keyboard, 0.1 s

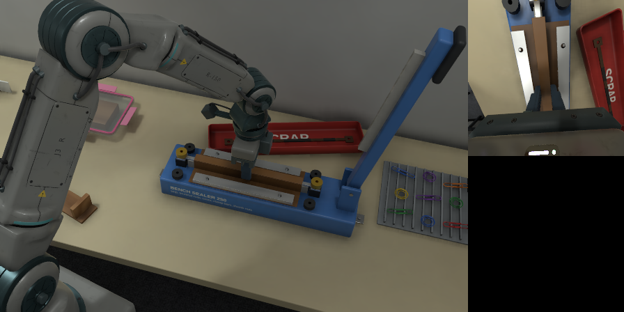R 47 866 729, 1 100 0, 27 -1 96, 19. Base. Camera 951, 1 75 66, 100 -2 0

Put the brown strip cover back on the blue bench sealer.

> x4
